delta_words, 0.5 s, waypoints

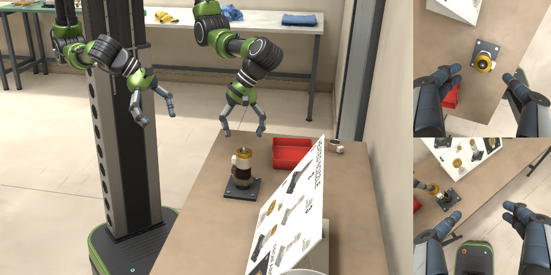R -144 506 1142, 40 77 -50, -78 0 -62, 73, tips 0 -46 146, 12 45 147, -12 45 147. L 103 566 1163, 6 99 -10, -100 7 2, 73, tips 0 46 146, 12 -45 147, -12 -44 147. Base. Camera 765, 0 45 89, 100 1 0

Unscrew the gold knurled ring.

R left 1 up 1 away 1 tipaway 0 open 1t500500500i500500500m500500500 L right 1 down 5 near 6 tipaway 5 cw 1 open 1t500500500i500500500m500500500 B500500500
